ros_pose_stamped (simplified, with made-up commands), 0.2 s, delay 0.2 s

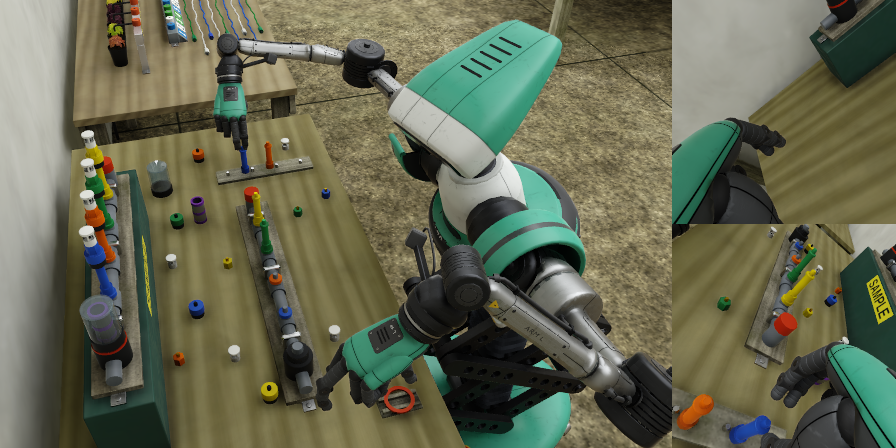R 491 -466 106, 1 3 -100, 17 99 3, 30, tips 15 23 124, 24 68 126, 7 69 125, -10 40 66, -21 39 60. L 443 399 273, 0 0 -100, -100 0 0, 96, tips 15 12 123, 24 -105 124, 6 -106 125, -10 -40 66, -21 -39 59. Base. Camera 612 865 1001, -19 -72 -67, -96 27 -1
right_pose: {position: {x: 0.4907, y: -0.4661, z: 0.1064}, orientation: {x: 0.085, y: 0.996, z: 0.015, w: 0.002}}
right_gripper: {position: 0.0304}
right_thumb: {thumb_x: 0.0150, thumb_y: 0.0234, thumb_z: 0.1242}
right_index: {index_x: 0.0238, index_y: 0.0683, index_z: 0.1257}
right_middle: {middle_x: 0.0066, middle_y: 0.0694, middle_z: 0.1255}
right_ring: {ring_x: -0.0103, ring_y: 0.0399, ring_z: 0.0661}
right_little: {little_x: -0.0212, little_y: 0.0387, little_z: 0.0596}
left_pose: {position: {x: 0.4433, y: 0.3992, z: 0.2729}, orientation: {x: 0.707, y: -0.707, z: 0.000, w: 0.000}}
left_gripper: {position: 0.0960}
left_thumb: {thumb_x: 0.0151, thumb_y: 0.0123, thumb_z: 0.1230}
left_index: {index_x: 0.0239, index_y: -0.1054, index_z: 0.1243}
left_middle: {middle_x: 0.0059, middle_y: -0.1062, middle_z: 0.1253}
left_ring: {ring_x: -0.0099, ring_y: -0.0399, ring_z: 0.0663}
left_little: {little_x: -0.0213, little_y: -0.0387, little_z: 0.0594}
base: {forward: 0.0000, left: 0.0000, turn_left: 0.000}

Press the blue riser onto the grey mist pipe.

right_pose: {position: {x: 0.4906, y: -0.4664, z: 0.0655}, orientation: {x: 0.085, y: 0.996, z: 0.015, w: 0.002}}
right_gripper: {position: 0.0164}
right_thumb: {thumb_x: 0.0150, thumb_y: 0.0294, thumb_z: 0.1242}
right_index: {index_x: 0.0237, index_y: 0.0589, index_z: 0.1258}
right_middle: {middle_x: 0.0066, middle_y: 0.0614, middle_z: 0.1255}
right_ring: {ring_x: -0.0104, ring_y: 0.0401, ring_z: 0.0661}
right_little: {little_x: -0.0208, little_y: 0.0386, little_z: 0.0595}
left_pose: {position: {x: 0.4434, y: 0.3992, z: 0.2727}, orientation: {x: 0.707, y: -0.707, z: 0.000, w: 0.000}}
left_thumb: {thumb_x: 0.0150, thumb_y: 0.0120, thumb_z: 0.1231}
left_index: {index_x: 0.0231, index_y: -0.1057, index_z: 0.1242}
left_middle: {middle_x: 0.0060, middle_y: -0.1062, middle_z: 0.1253}
left_ring: {ring_x: -0.0100, ring_y: -0.0400, ring_z: 0.0662}
left_little: {little_x: -0.0210, little_y: -0.0387, little_z: 0.0593}
